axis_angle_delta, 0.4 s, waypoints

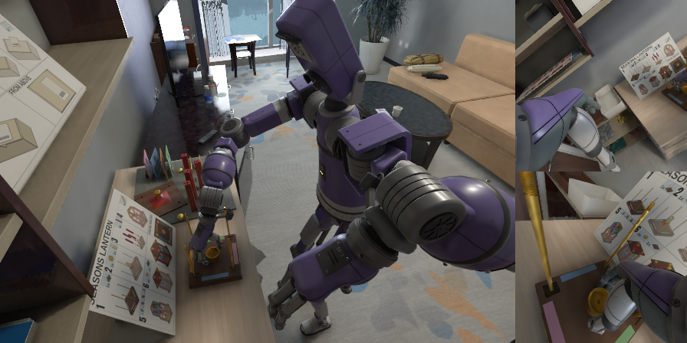R 473 87 53, -24 -1 -97, 83 51 -21, 56, tips 14 11 125, 24 82 125, 6 82 125, -10 40 66. L 300 500 463, 0 0 -100, -100 0 0, 96, tips 15 12 123, 21 -106 124, 4 -106 125, -13 -107 122. Base. Camera 414 689 893, -15 -76 -63, -97 23 -4

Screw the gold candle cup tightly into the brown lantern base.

right position: 0.1 0.1 0.0; rotation: 0.01 0.00 1.00 42.5; gripper: 5.7; thumb: 0.0 0.0 0.0; index: 0.0 0.0 0.0; middle: 0.0 0.1 0.0; ring: 0.0 0.1 0.0
left position: 0.0 0.0 0.0
